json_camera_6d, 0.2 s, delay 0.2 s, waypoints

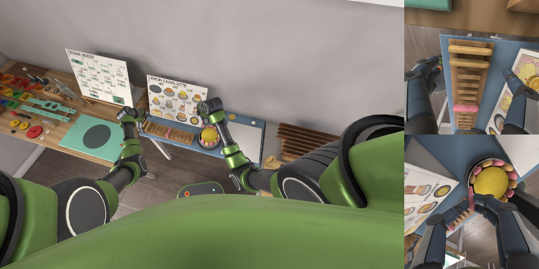R 13 -87 866, 2 43 90, 57 74 -36, 5, tips 0 -12 145, 12 11 146, -12 11 147. L -403 -77 1002, 0 42 91, 29 -87 41, 116, tips 0 67 145, 12 -66 147, -12 -66 146. Base. Camera 933, 0 -42 -91
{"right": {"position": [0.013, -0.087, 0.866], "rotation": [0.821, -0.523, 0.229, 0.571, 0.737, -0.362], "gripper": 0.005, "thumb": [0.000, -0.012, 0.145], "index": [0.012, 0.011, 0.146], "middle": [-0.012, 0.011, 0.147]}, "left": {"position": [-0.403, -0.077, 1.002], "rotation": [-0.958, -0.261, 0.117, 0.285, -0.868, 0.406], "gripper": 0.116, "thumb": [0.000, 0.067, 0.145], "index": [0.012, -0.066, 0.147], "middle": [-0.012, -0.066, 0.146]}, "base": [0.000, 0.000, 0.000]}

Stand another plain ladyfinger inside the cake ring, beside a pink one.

{"right": {"position": [0.012, -0.080, 0.883], "rotation": [0.818, -0.526, 0.232, 0.574, 0.736, -0.359], "gripper": 0.000, "thumb": [0.000, 0.000, 0.140], "index": [0.012, 0.002, 0.142], "middle": [-0.012, -0.001, 0.142]}, "left": {"position": [-0.403, -0.069, 1.019], "rotation": [-0.957, -0.268, 0.115, 0.291, -0.867, 0.404], "gripper": 0.082, "thumb": [0.000, 0.048, 0.145], "index": [0.012, -0.047, 0.147], "middle": [-0.012, -0.047, 0.146]}, "base": [0.000, 0.000, 0.000]}
